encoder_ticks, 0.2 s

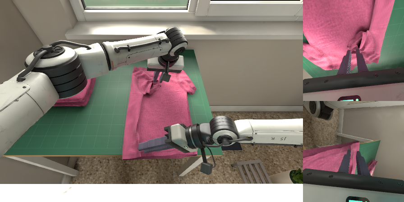R joints 59 50 -103 123 -106 19 -115, 289 24 799, 0 82 -57, 0 57 82, 20. L joints 78 -7 -91 52 60 -81 65, 597 -30 817, 32 14 -94, -5 99 13, 17. Torso joints 337. Base. Head 0 55. Camera 142 0 1295, 57 0 -82, 0 -100 0
2722,2614,882,3449,837,2269,736,20,2938,1964,1010,2639,2730,1125,2782,17,337,0,0,2048,2047,2675

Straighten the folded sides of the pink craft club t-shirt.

2721,2613,881,3448,837,2268,736,20,2945,2009,1010,2691,2753,1144,2782,17,338,0,0,2048,2047,2675
